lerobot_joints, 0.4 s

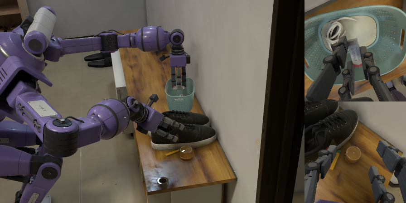R joints 89 95 -55 125 46 -40 -131, 716 -196 584, 67 30 -68, 45 -89 5, 70. L joints 114 55 -50 45 79 -92 4, 845 258 529, -3 -13 -99, -18 -97 14, 18. Torso joints 59. Camera 510 -1482 1485, 9 86 -51, 99 -15 -7
{"right_j1.pos": 89.2, "right_j2.pos": 95.2, "right_j3.pos": -54.8, "right_j4.pos": 124.9, "right_j5.pos": 46.5, "right_j6.pos": -40.1, "right_j7.pos": -131.3, "right_grip.pos": 55, "left_j1.pos": 113.9, "left_j2.pos": 54.6, "left_j3.pos": -50.0, "left_j4.pos": 45.2, "left_j5.pos": 78.7, "left_j6.pos": -92.2, "left_j7.pos": 3.7, "left_grip.pos": 14, "t1.pos": 59.2}

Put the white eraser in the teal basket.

{"right_j1.pos": 93.8, "right_j2.pos": 82.7, "right_j3.pos": -57.7, "right_j4.pos": 114.2, "right_j5.pos": 53.2, "right_j6.pos": -54.4, "right_j7.pos": -132.5, "right_grip.pos": 55, "left_j1.pos": 105.4, "left_j2.pos": 56.0, "left_j3.pos": -52.3, "left_j4.pos": 57.4, "left_j5.pos": 69.2, "left_j6.pos": -79.9, "left_j7.pos": 8.7, "left_grip.pos": 10, "t1.pos": 59.2}
